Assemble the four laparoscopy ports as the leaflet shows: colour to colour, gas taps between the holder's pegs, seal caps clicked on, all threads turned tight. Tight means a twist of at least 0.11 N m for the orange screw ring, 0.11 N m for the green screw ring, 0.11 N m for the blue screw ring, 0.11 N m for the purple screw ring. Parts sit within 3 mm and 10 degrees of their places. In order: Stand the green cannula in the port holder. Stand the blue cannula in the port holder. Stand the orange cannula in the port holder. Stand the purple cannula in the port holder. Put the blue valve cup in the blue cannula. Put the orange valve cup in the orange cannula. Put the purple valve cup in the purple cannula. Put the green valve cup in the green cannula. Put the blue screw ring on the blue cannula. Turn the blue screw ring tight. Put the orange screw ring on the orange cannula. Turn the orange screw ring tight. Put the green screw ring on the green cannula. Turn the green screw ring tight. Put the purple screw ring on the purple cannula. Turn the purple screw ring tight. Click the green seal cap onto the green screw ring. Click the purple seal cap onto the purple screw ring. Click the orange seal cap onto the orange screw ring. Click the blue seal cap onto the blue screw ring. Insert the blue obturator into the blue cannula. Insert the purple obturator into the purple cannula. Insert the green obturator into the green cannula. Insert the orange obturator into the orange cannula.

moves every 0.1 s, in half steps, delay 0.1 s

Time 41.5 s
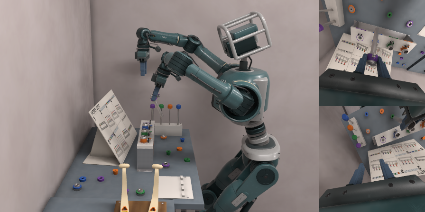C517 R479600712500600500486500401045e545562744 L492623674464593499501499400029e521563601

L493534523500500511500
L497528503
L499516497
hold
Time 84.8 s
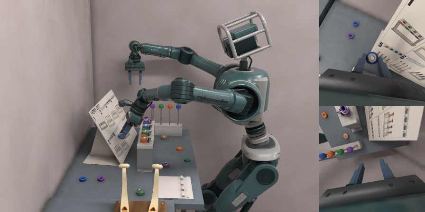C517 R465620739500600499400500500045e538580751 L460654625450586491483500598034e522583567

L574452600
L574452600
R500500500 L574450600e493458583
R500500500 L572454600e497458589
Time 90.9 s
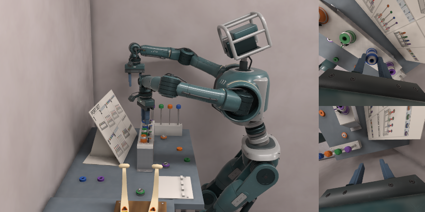C517 R465623739500600500400500500045e538581752 L483654668500600500467500594034e511588599

L500500500499622502500
L500500500500622500500
L500500500502622501500e499506497
L500500500502622501500
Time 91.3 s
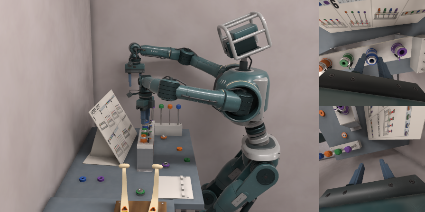C517 R465623739500600500400500500045e538581752 L483655668501600500553500585034e511591599

L500500500501624503500
L498500499499622502500
L497500501499620502500
L499500502501622503500
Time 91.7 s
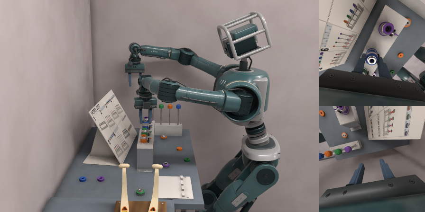C517 R465623739500600500400500500045e538581752 L483655668500600500599500512034e510593598

L499500502502624501500
L499500502502622501500e500504496
L499500502501622503500
L499500502501622503500
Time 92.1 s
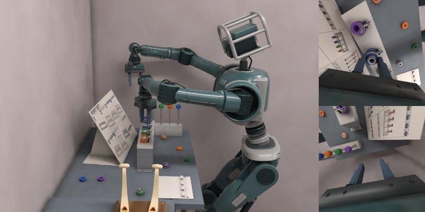C517 R465622739500600500400500500045e538581752 L483655668500600500571499429034e510595598

L499500502502620501500
L499500502502622501500
L499500502502622501500
L499500502502622501500
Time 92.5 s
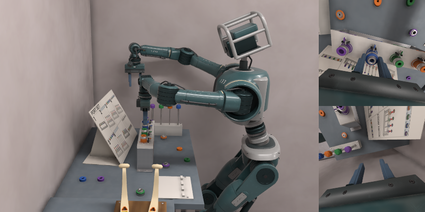C517 R465623739500600500400500500045e538581752 L483655668500600499489499401034e510597598

L499500502502622501500e501500498
L499500502502614501510
L499500502502574501500
L499500502500528500500
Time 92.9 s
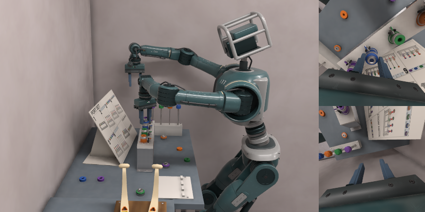C517 R465623739500600500400500500045e538581752 L483655668500600500419500441040e510597598

L500502500
L501502498500492500500
L501500498500448500500
L500500500500404500500
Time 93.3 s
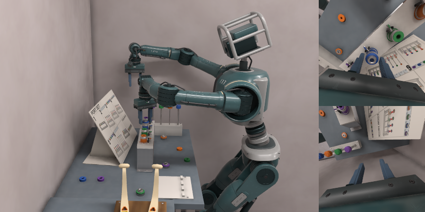C517 R465623739500600500400500500045e538581752 L483655668500600500420500440044e510598598

L500500500500384500500
L500500500500378500500
L500500500501378498500
L500500500501378498500
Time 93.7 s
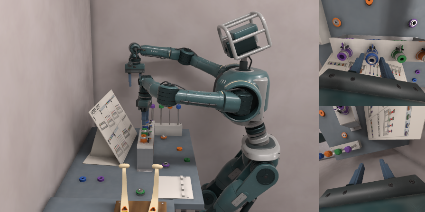C517 R465623739500600500400500500045e538581752 L483655668500600500492500400044e510597598

L500500500500378500500e501486503
L500500500500378500500
L502498501501376498500
L500500500501378498500
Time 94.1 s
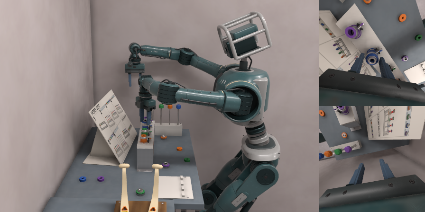C517 R465623739500600500400500500045e538581752 L483655668500600500572500431044e510595598

L498500499501378498500
L500500500500378500500
L500500500498376499500
L500500500499378497500
